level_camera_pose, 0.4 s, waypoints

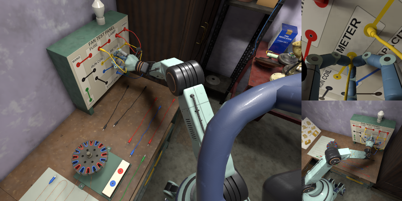R -177 578 783, -91 -4 42, -3 100 2, 6, tips 0 -12 131, 9 5 131, -10 5 132. Base. Camera 852, 4 77 63, 100 -5 0
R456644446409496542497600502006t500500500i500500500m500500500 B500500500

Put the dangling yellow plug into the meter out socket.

R453645447409496542497600502005t500517487i480488480m522486479
